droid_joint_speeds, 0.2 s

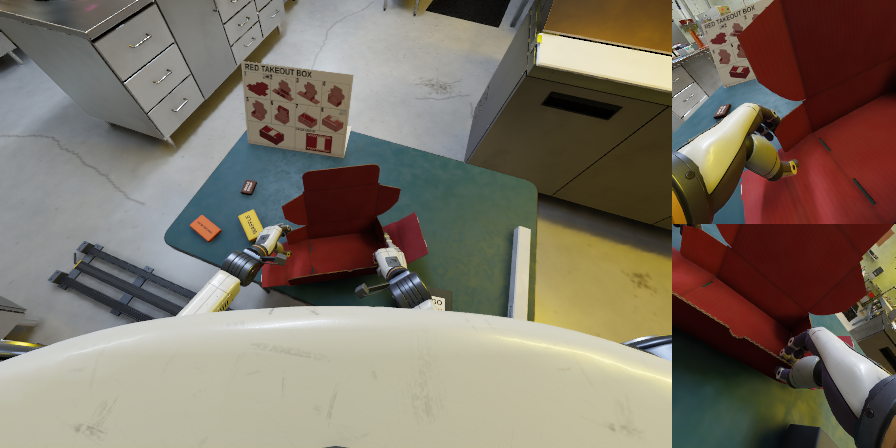R joints -23 13 -22 109 -15 -45 27, 357 -133 812, 7 1 -100, 99 11 7, 0, tips 17 45 123, 21 57 121, 4 58 120, -18 147 95, -31 110 98. L joints -9 25 -26 91 12 -21 36, 451 153 794, 18 -38 -91, -98 -1 -19, 47, tips 15 -16 124, 20 -78 125, 4 -78 126, -13 -79 122, -28 -80 109. Torso joints 870. Base. Head 0 62. Camera 113 0 1563, 47 0 -88, 0 -100 0

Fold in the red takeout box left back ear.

[0.00, 0.00, 0.00, 0.00, 0.00, 0.00, 0.00, 1.00, 0.000, 0.000, 0.000, 0.000, 0.000, 0.000, 0.000, 0.000, 0.000, 0.000, 0.000, 0.000, 0.000, 0.000, 0.000, 0.00, 0.00, 0.00, 0.00, 0.00, 0.00, 0.00, 0.52, 0.000, 0.000, 0.000, 0.005, -0.003, 0.001, 0.000, 0.000, 0.000, 0.000, 0.000, 0.000, 0.000, 0.000, 0.000, 0.000, 0.000, 0.000, 0.00, 0.00, 0.00]
